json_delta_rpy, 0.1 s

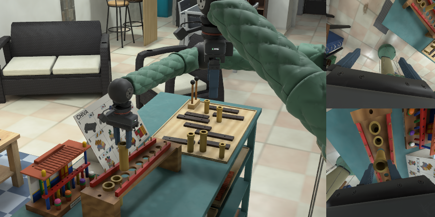R 886 -24 265, 0 -1 -100, 89 -45 0, 39. L 590 320 634, 0 0 -100, 0 -100 0, 110. Base. Camera 644 1304 1003, 6 -91 -41, -100 -7 0

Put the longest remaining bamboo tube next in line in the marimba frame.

{"right": {"position": {"x": -0.2, "y": -0.5, "z": -3.8}, "grip": 0.26}, "left": {"position": {"x": -0.1, "y": -0.6, "z": 0.2}}}
